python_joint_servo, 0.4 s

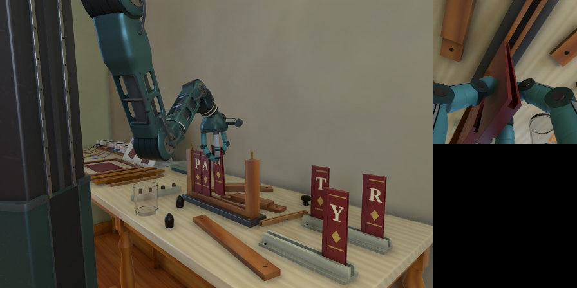R joints -73 15 114 -19 -89 -159, 240 391 185, 4 4 -100, -70 -71 -6, 4, tips 0 -18 152, 6 4 148, -5 3 150. Torso joints 826. Base. Camera 351 -615 364, -11 99 -13, 99 10 -2
arm.servo_j([-1.276, 0.259, 1.994, -0.324, -1.559, -2.772])
arm.gripper.move(0.004)
arm.move_thumb(0.000, -0.018, 0.152)
arm.move_index(0.006, 0.004, 0.148)
arm.move_middle(-0.005, 0.003, 0.150)
torso.move(0.826)
base.move(0.000, 0.000, 0.000)

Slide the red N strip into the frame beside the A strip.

arm.servo_j([-1.212, 0.265, 1.974, -0.220, -1.567, -2.784])
arm.gripper.move(0.019)
arm.move_thumb(-0.001, 0.020, 0.124)
arm.move_index(-0.003, -0.018, 0.137)
arm.move_middle(0.014, -0.022, 0.129)
base.move(0.000, 0.000, 0.001)
